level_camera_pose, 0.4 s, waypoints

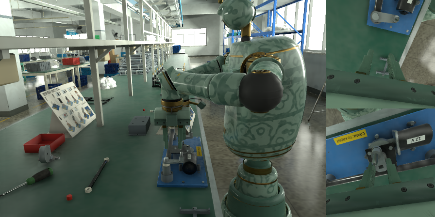R 70 379 1020, 3 100 -1, -11 0 -99, 25. L 20 320 778, 0 100 2, 100 0 -8, 33. Base. Camera 500, -1 25 97, 100 4 0
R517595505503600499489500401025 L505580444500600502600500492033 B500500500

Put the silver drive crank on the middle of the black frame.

R518595505503600500488500401001 L505580445
